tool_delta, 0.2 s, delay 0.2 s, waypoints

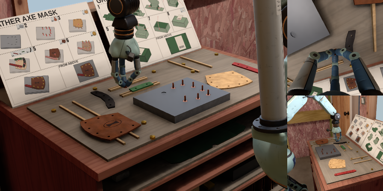R -84 563 1400, -4 100 1, -96 -4 27, 1, tips 0 -9 146, 7 4 146, -7 4 146. Base. Camera 630, -2 40 92, 100 4 0

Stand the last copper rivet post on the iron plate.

R486411486496502500499t500505497i492496495m507497496 B500500500
